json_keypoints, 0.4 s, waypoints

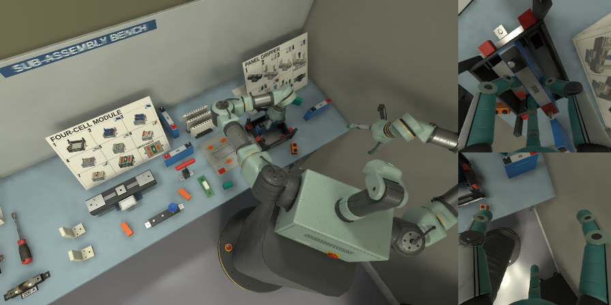R 472 -125 300, 39 8 -92, 5 -100 -7, 142, tips 0 -82 147, 71 41 147, -71 41 147. L 485 266 95, 2 3 -100, 61 79 4, 35, tips 0 20 149, 21 -19 145, -23 -18 145. Base. Camera -256 328 1218, 41 6 -91, 35 -93 10
{"right": {"points": [424.9, -135.1, 410.0, 467.8, -44.3, 305.7, 475.4, -205.8, 294.2], "thumb": [0.0, -81.9, 146.7], "index": [70.7, 40.8, 146.7], "middle": [-70.7, 40.8, 146.7]}, "left": {"points": [482.9, 262.0, 215.4, 502.3, 287.9, 96.5, 468.3, 244.1, 94.4], "thumb": [0.0, 19.8, 148.5], "index": [21.2, -18.5, 145.1], "middle": [-22.7, -18.5, 144.7]}, "base": [0.0, 0.0, 0.000]}

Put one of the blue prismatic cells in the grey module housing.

{"right": {"points": [424.1, -134.7, 410.2, 467.2, -43.6, 306.2, 474.9, -205.1, 294.3], "thumb": [0.0, -81.8, 146.7]}, "left": {"points": [481.2, 272.3, 270.3, 503.2, 302.1, 151.6, 463.2, 250.9, 149.1], "thumb": [0.0, 27.2, 147.7], "index": [28.1, -21.2, 145.5], "middle": [-29.7, -21.1, 145.0]}, "base": [-0.1, 0.1, 0.000]}
